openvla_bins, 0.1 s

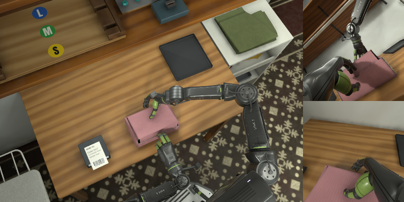R -13 48 1528, -38 75 54, -36 -65 67, 65, tips 18 6 125, 24 85 125, 6 87 125, -10 40 64, -21 39 58. L 51 188 1489, -38 -43 82, 21 82 53, 36, tips 15 -22 124, 25 -74 126, 6 -72 125, -10 -40 66, -21 -39 59. Base. Camera 1526, 6 -37 -93

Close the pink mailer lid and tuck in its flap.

128 128 128 138 124 131 190 128 127 128 128 128 128 128 129 128 128 128 128 128 128 128 130 131 125 128 128 128 95 128 128 128 128 128 128 128 128 128 128 128 128 128 128 128 128 128 128
